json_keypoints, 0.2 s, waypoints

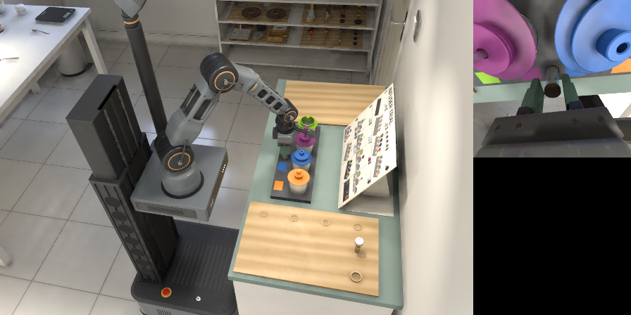R 400 254 76, 1 0 -100, 9 -100 0, 34. Base. Camera 566 -885 1268, -21 65 -73, 97 23 -8
{"arm": {"points": [398.9, 254.2, 196.2, 397.2, 280.8, 76.1, 402.1, 227.2, 76.2]}, "base": [0.0, 0.0, 0.000]}

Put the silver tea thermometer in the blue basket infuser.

{"arm": {"points": [400.5, 252.3, 218.5, 398.8, 278.9, 98.5, 403.7, 225.3, 98.6]}, "base": [-0.2, 0.0, 0.000]}
